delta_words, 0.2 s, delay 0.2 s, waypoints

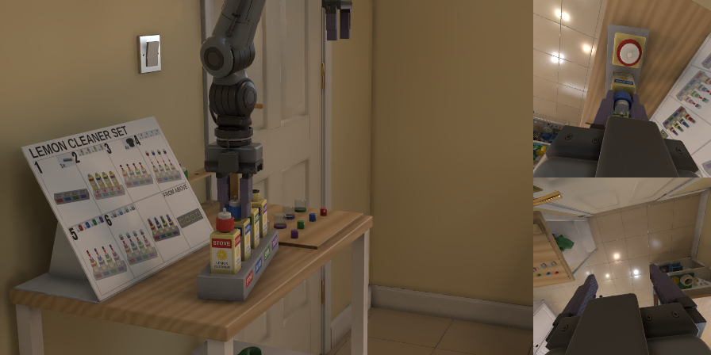R 203 96 2367, 0 100 0, 43 0 90, 94. L -62 372 1458, 0 100 0, -96 0 27, 30. Base. Camera 505, 0 21 98, 100 1 0

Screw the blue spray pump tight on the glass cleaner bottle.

R down 1 L up 1 ccw 23 open 11 B500500500
